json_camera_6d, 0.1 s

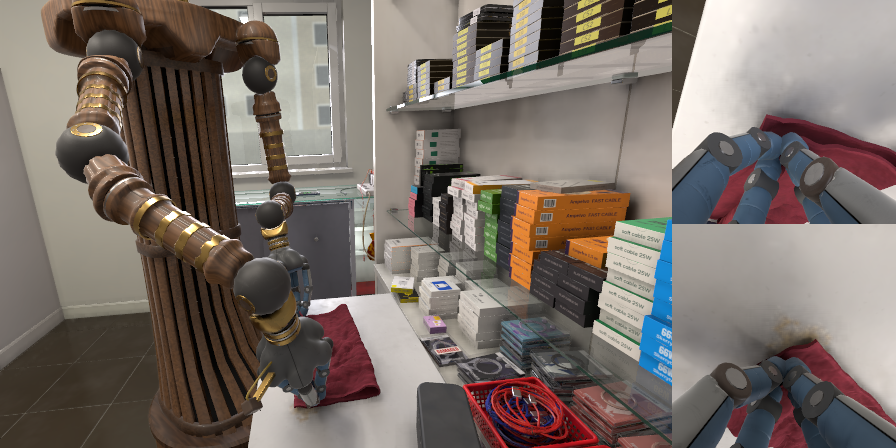R -46 318 665, 22 81 55, -32 -47 82, 3, tips 0 -8 181, 8 2 183, 1 14 184, -12 -2 184. L -107 242 979, 29 95 -11, 20 5 98, 0, tips 0 8 183, 12 -2 180, 1 -12 184, -13 1 182. Camera 1273, -4 -97 -24
{"right": {"position": [-0.046, 0.318, 0.665], "rotation": [-0.923, 0.352, -0.158, -0.319, -0.469, 0.823], "gripper": 0.003, "thumb": [0.000, -0.008, 0.181], "index": [0.008, 0.002, 0.183], "middle": [0.001, 0.014, 0.184], "ring": [-0.012, -0.002, 0.184]}, "left": {"position": [-0.107, 0.242, 0.979], "rotation": [-0.936, 0.306, 0.177, 0.203, 0.055, 0.978], "gripper": 0.000, "thumb": [0.000, 0.008, 0.183], "index": [0.012, -0.002, 0.180], "middle": [0.001, -0.012, 0.184], "ring": [-0.013, 0.001, 0.182]}}

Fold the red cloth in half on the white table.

{"right": {"position": [-0.046, 0.319, 0.665], "rotation": [-0.923, 0.351, -0.156, -0.317, -0.468, 0.825], "gripper": 0.000, "thumb": [0.000, 0.008, 0.171], "index": [-0.020, 0.000, 0.168], "middle": [0.000, -0.015, 0.167], "ring": [0.019, 0.000, 0.168]}, "left": {"position": [-0.107, 0.242, 0.979], "rotation": [-0.936, 0.306, 0.176, 0.202, 0.054, 0.978], "gripper": 0.000, "thumb": [0.000, -0.012, 0.172], "index": [-0.010, 0.000, 0.167], "middle": [0.000, 0.017, 0.168], "ring": [0.011, 0.000, 0.167]}}
